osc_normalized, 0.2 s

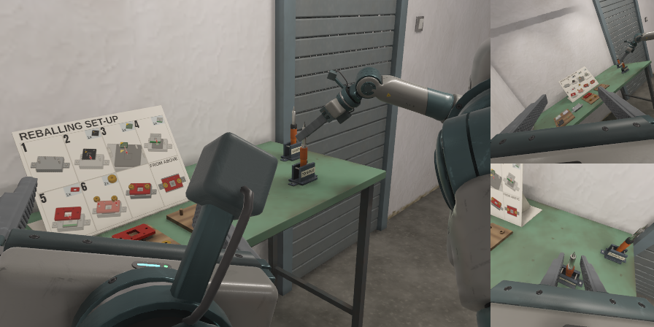R 617 -538 956, 74 2 -67, 3 -100 0, 41. L 338 445 1171, 78 -62 -7, -61 -73 -30, 128. Base. Camera 86 655 1316, 50 -80 -33, -85 -53 -2

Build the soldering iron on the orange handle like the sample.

[-0.142, 0.006, 0.131, -0.011, 0.019, 0.000, 0.29, 0.000, 0.000, 0.000, 0.000, 0.000, 0.000, -1.00, 0.000, 0.000, 0.000]
